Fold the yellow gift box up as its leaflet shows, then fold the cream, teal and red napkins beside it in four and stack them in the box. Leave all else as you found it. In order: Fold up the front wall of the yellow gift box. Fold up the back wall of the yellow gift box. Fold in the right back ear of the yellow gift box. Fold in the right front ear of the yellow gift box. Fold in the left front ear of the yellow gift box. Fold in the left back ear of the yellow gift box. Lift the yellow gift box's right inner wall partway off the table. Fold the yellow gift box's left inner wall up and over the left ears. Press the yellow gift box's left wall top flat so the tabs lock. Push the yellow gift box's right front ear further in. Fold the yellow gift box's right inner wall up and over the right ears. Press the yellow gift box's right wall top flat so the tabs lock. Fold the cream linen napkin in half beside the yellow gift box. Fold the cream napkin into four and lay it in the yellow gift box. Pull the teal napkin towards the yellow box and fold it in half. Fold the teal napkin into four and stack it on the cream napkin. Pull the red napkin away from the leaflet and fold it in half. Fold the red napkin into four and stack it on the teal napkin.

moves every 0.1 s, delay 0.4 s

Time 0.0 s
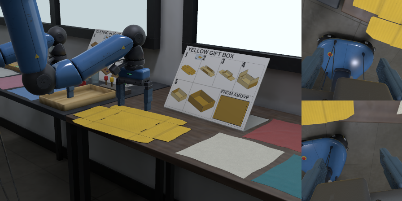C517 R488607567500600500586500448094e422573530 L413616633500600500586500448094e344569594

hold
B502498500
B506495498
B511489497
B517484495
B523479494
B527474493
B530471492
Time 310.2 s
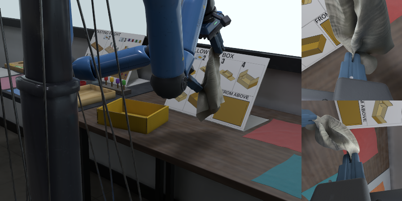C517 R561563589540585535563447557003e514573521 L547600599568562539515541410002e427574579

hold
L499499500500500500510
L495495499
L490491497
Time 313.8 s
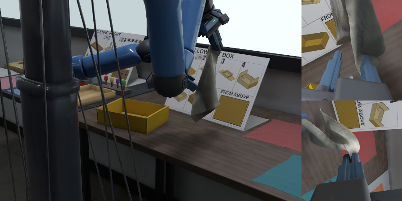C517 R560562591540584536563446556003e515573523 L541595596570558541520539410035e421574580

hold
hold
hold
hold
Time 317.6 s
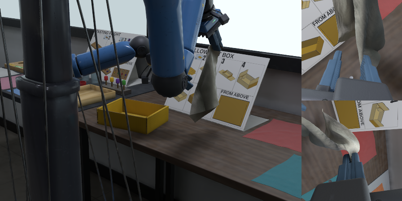C517 R560562591540584536563446556003e515573523 L538595601577561521497536407035e415573578

L503498511499518501500
L505499511499518501500
L507500510499518501500
L508500509498518501500
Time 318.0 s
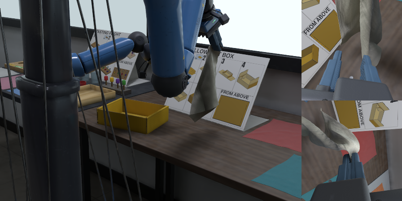C517 R560562591540584536563446556003e515573523 L537594606579562498472533410035e418574575

L509501508498518501500
L510501506499518501500
L511502504499517501500
L512502503498517501500
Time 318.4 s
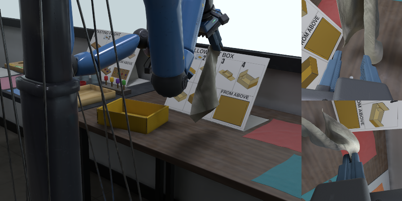C517 R560562591540584536563446556003e515573523 L539594611574562476448532421035e430574581

L512502501498516501500
L507501500500510501500
hold
hold
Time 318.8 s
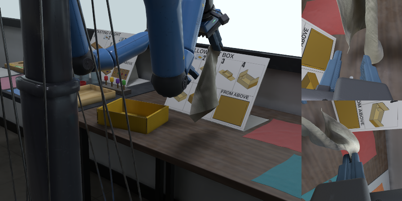C517 R560562591540584536563446556003e515573523 L542594613566562457430530435035e443572591

hold
L500500500
hold
hold
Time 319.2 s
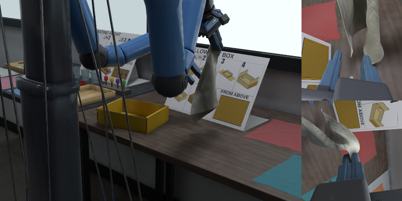C517 R560562591540584536563446556003e515573523 L546595614555562445418527449035e451570597

hold
hold
hold
L501501498
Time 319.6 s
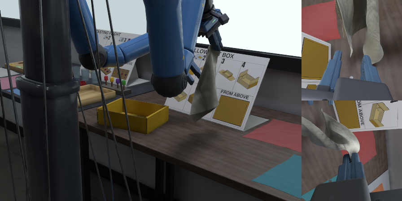C517 R560562591540584536563446556003e515573523 L546595614555562445418528449035e451570597

L507508493
L513514487499500500495
L514515486
L512514487500500500485
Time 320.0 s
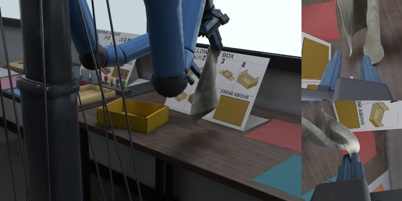C517 R560562591540584536563446556003e515573523 L546595614555562445418528449035e451570597

L509510491
L505505495
L502502498
hold
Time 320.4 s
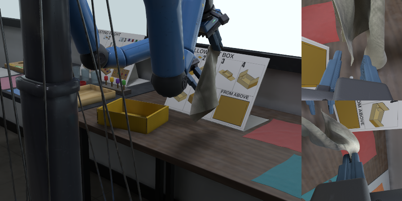C517 R560562591540584536563446556003e515573523 L551601609555562444418527449035e453569596

hold
L500499500500500500488
hold
hold
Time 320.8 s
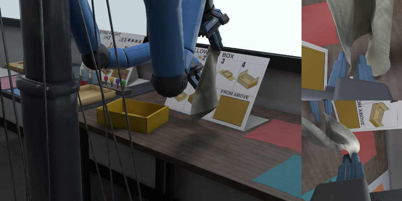C517 R560562591540584536563446556003e515573523 L554604606555562444418527449020e454569596

hold
hold
hold
hold
hold
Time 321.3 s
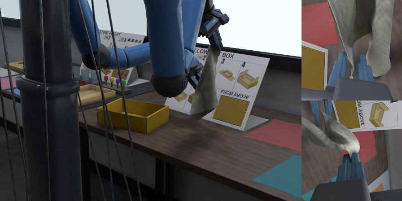C517 R560562591540584536563446556003e515573523 L554604606555562444418527449020e454569596

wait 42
L500500500500500500495
hold
hold
hold
hold
hold
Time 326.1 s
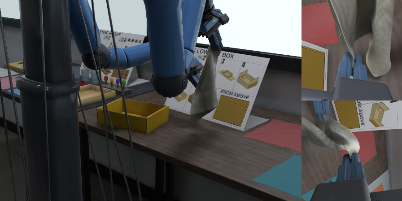C517 R560562591540584536563446556003e515573523 L554604606555562444418527449006e454569596

hold
hold
R501503494499499500500 L494495496505496503500
R502507488497498500500 L488491493509491506500
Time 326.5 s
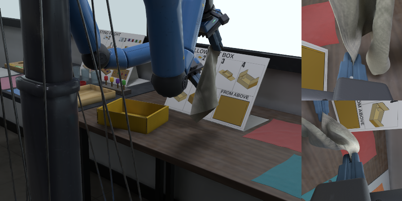C517 R560562591540584536563446556003e515573523 L554604606555562444418527449004e454569596

R503509486497498500500 L486489492510489506500
R503509486498497499500 L486488492510490506500
R503509486498497499500 L486488493510490506500
R503509487498497499500 L486489494510490507500
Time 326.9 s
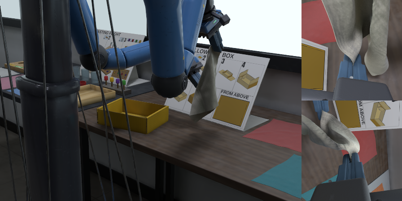C517 R561563590539585535563447557003e515573522 L552602606556567450420527447004e452570594

R503510488498497499500 L486489494510490507500
R503510488498498500500 L486488494510490506500
R504510487498498500500 L486488493510490506500
R503509486498497499500 L486487493510490507500
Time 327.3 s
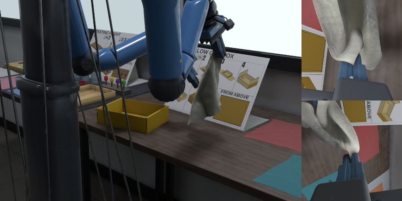C517 R562567583539586534560449562003e513574516 L546597602555578471427529439004e444573587

R503509487498497499500 L485488493510490507500
R503510487498497499500 L485488493510490506500
R503510487498497499500 L485488494510490506500
R503509487498497499500 L485487494510490507500
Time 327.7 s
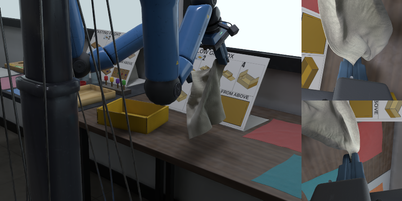C517 R564572578538587532557451566003e510574510 L539592600550586492434533432004e440574583

R504509488498498500500 L485486494510490507500
R504510487498498500500 L485487493510490507500
R503510487498497499500 L485487493511490506500
R503509488498497499500 L486488494510491505500
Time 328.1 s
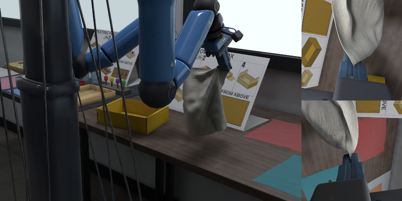C517 R565576572537587532553452570003e506574504 L532586597541590514442538428004e439574581

R502505492 L491493497506494503500
L496498500
L498500501500500501500
hold
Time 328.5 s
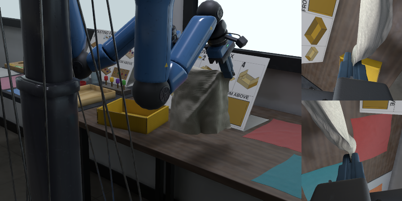C517 R566580567537588531550454573003e502574500 L527581594531590532448544426004e442573579

hold
R502500499
L499500501
hold
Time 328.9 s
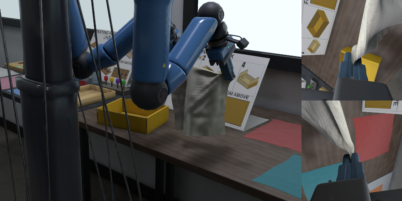C517 R566581565536588531549454574003e500574498 L524579593526589538451546426004e444573578

hold
hold
hold
hold
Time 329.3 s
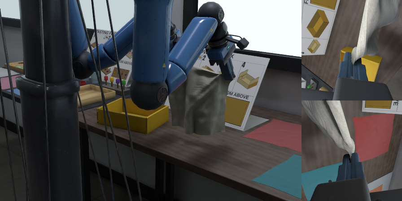C517 R566581565536588531549454574003e500574498 L524579593526589538451546426004e444573578

hold
hold
hold
hold
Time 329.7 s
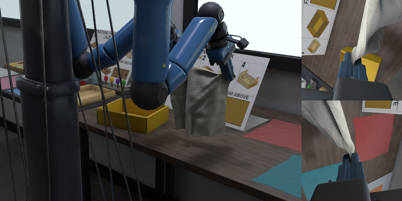C517 R566581565536588531549454574003e500574498 L524579593526589538451546426004e444573578

hold
hold
hold
hold
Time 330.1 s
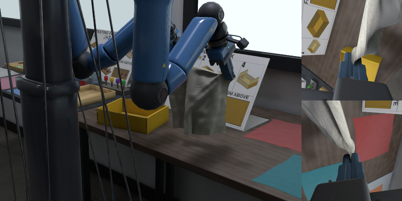C517 R566581565536588531549454574003e500574498 L524579593526589538451546426004e444573578

hold
hold
hold
hold
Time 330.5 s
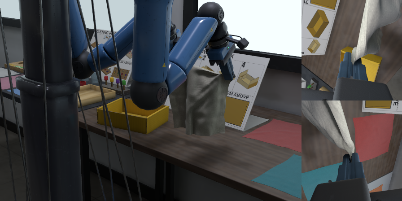C517 R566581565536588531549454574003e500574498 L524579593526589538451546426004e444573578

hold
hold
hold
hold
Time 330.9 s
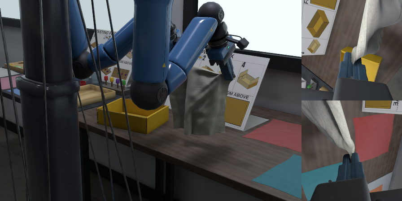C517 R566581565536588531549454574003e500574498 L524579593526589538451546426004e444573578

hold
hold
hold
hold
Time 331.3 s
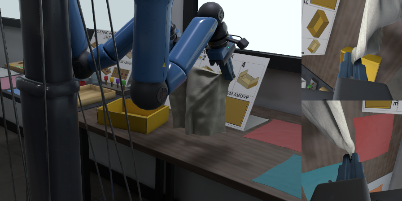C517 R566581565536588531549454574003e500574498 L524579593526589538451546426004e444573578

hold
hold
hold
hold
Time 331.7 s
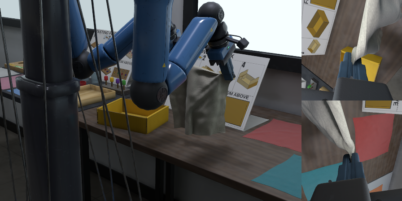C517 R566581565536588531549454574003e500574498 L524579593526589538451546426004e444573578

hold
hold
hold
hold
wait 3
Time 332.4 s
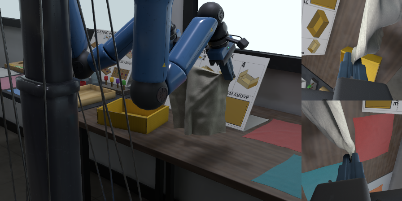C517 R566581565536588531549454574003e500574498 L524579593526589538451546426004e444573578

R505500507499502499500 L501499510499501501500
R507499515498503500500 L504499520498502501500
R508499519 L506500525498502501500
R510499520498502500500 L508501527499502501500
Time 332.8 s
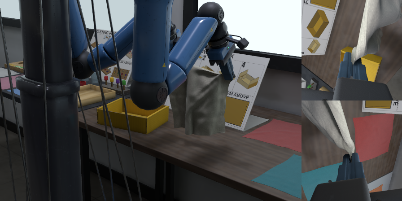C517 R566581565536588531549454574003e500574498 L524579593526589538451546426004e444573578

R517500524497502500500 L512501530498502501500
R523502528496502501500 L516501532497501501500
R525503528496501502500 L518503533496500502500
R524505526496501502500 L518505531496500503500
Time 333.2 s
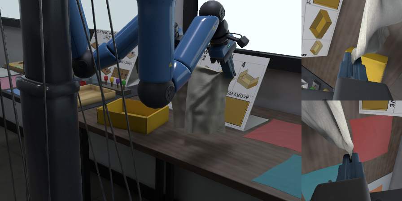C517 R568581572536589528551456574003e505574503 L527579601525590536449544426004e446573579

R519508521 L514507525497501502500
R514510514497501500500 L509509518498500501500
R506513504497501500500 L501513508498500500500
R500516495 L495516499498500501500
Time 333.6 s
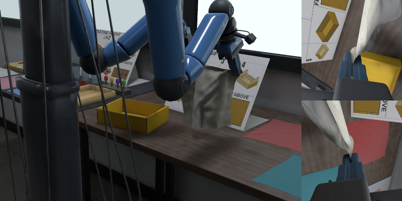C517 R577582584532592524553461575003e516573516 L535580614523592531447539425004e454571583

R496519488498501499500 L490519491
R493520483 L487519486
R490521479 L485520483
R487521476 L483521481
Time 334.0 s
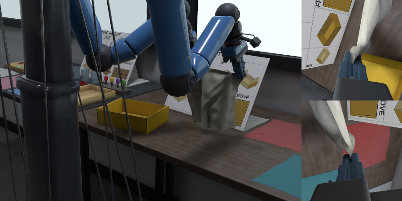C517 R581586589530593521554465577003e520572523 L539584619521594528446535424004e458569587

R486521475 L481521479
R486520474 L480520478
R486520473 L480520477
R485520473 L480520477
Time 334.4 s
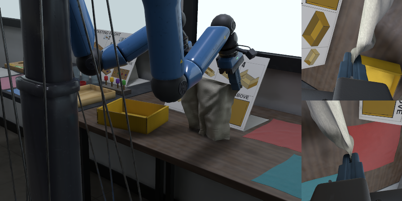C517 R576596582530593520554466577003e514574515 L534594612520594528445534424004e451571584

R485519473 L480519476
R485518473 L479518476
R485516474 L480516477
R486514474 L480514478
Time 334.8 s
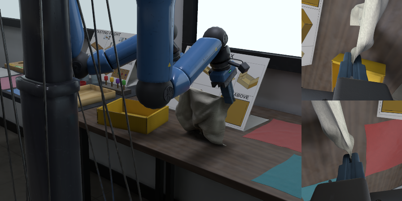C517 R568605571530593521554466577003e504574502 L526603602520594528445535424004e440574580

R487513475 L481513478
R487511476 L482512479
R489509478 L483509482
R491507482 L485506485
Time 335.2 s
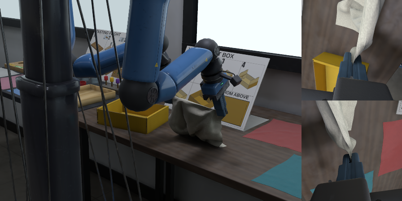C517 R561611562530593521554466577003e494572490 L519609592521594528445535424004e430574579

R496504489 L490504491
hold
hold
L497501502
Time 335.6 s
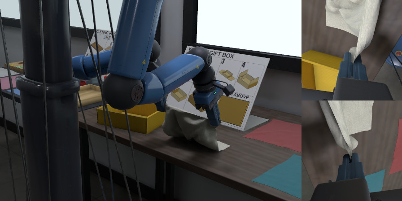C517 R554616551530593520554466577003e485568480 L512614582521594528445535424004e423574580

hold
hold
R503487500500501498500 L500488502501501499500
R505474504501502497500 L504475505
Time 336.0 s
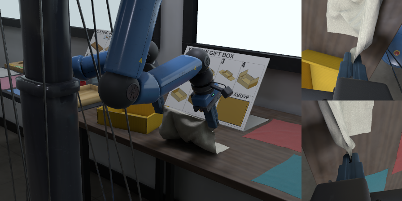C517 R553617550530593520554466577003e482567478 L511615580521594528445535424004e422574581

R509469510501502497500 L508469512501501499500
R513468515501502498500 L512467518502501499500
R516467520501502498500 L515467524502502499500
R519468523501503498500 L517469528501502499500
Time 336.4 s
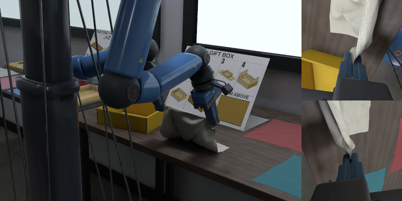C517 R553613550531593521554465576003e483567478 L511611580522593529445536425004e422574581

R521470525501503498500 L519470530502502499500
R522473527501503498500 L522472532502502499500
R524475529500503498500 L524475534501503499500
R526479530499503499500 L526479535
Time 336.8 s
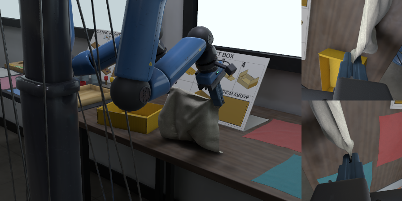C517 R558598558534591523555461574003e489570484 L518597589524592530444539427004e429574579

R528483531499503500500 L527484536499502500500
R528488531498503501500 L528488536498503501500
R527493530497502501500 L526493534498502502500
R526497528497501501500 L524497531498501502500
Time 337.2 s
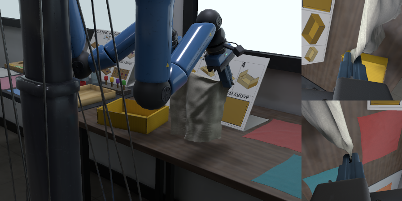C517 R566588568536590523557459571003e502574500 L526586600526591531442541429004e442573580

R523501525497501501500 L521501527497500502500
R519505520497501501500 L517505523
R514509514498500501500 L511509517498500500500
R509512508498500501500 L506512510498500501500
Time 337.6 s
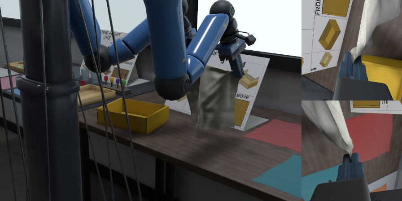C517 R579583583534592519560463571003e516573518 L540581616524593528439537430004e458569585

R503515501498501501500 L501515504498500501500
R498517495 L495517498498501501500
R493519489499501500500 L490520492
R489521485 L487522487
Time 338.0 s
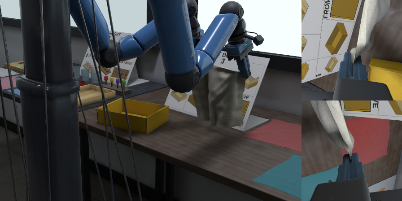C517 R586586591531594516561467572003e524570527 L547584624522594525439533428004e466566590

R487523482 L484523484
R485525480 L483524483
R485525479 L483525482
R485525480 L482526482
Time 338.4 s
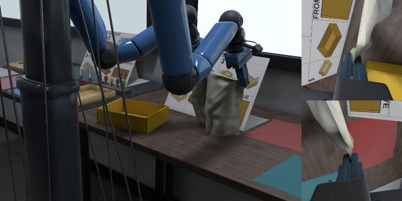C517 R584594589530594515562469572003e522571524 L545592622521595523438531428004e463567589

R485525480 L482526482
R485525480 L483525482
R485525480500500498500 L483525482500500499500
R485525480 L482526482501500499500
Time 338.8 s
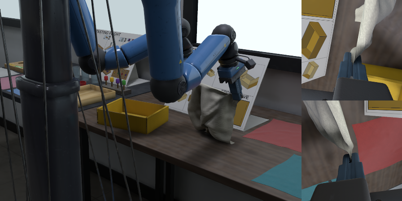C517 R577605581530594515562469572003e513574514 L538603614521595523438531428004e453571585

R485525479501501498500 L482525482501500499500
R485524479501501498500 L482525481501500498500
R485524480 L482525482
R485524480500500499500 L482525482
